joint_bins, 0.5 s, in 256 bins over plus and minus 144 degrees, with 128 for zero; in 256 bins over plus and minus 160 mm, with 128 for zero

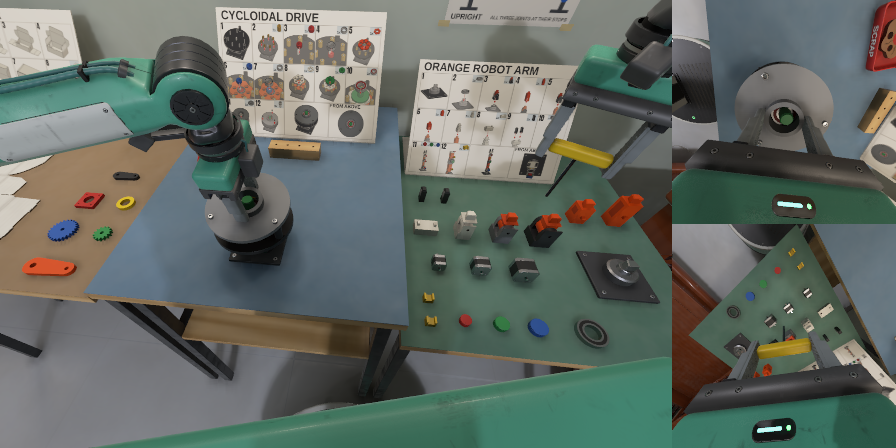R joints 123 76 -94 123 -68 108 -87, 409 -376 237, 1 1 -100, 67 74 1, 71. L joints 96 35 -84 119 90 -93 -20, 497 90 131, 14 -4 -99, 96 -23 15, 55. Torso joints 500. Base. Camera 131 -12 486, 63 -9 -77, -14 -99 0

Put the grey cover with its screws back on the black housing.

128 128 128 128 128 128 128 142 128 127 128 125 131 127 127 106 128 128 128 128
